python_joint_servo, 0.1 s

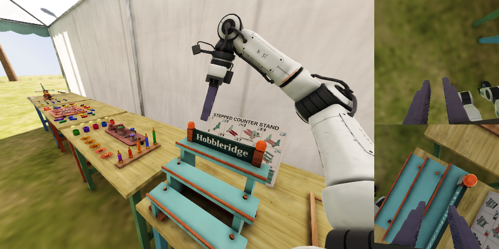R joints 129 63 -91 80 -74 114 -10, 451 -411 408, 18 11 -98, 53 -85 0, 43. L joints 120 34 -103 58 -71 107 22, 551 299 352, 0 1 -100, -4 -100 -1, 23. Torso joints 360. Base. Head -40 23. Camera 141 -60 565, 70 -59 -39, -65 -76 0
right.servo_j([2.244, 1.107, -1.586, 1.404, -1.296, 1.982, -0.169])
right.gripper.move(0.043)
left.servo_j([2.102, 0.587, -1.794, 1.012, -1.245, 1.874, 0.385])
left.gripper.move(0.023)
torso.move(0.360)
base.move(0.000, 0.000, 0.000)
head.move(-0.702, 0.400)

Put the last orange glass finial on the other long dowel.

finish()
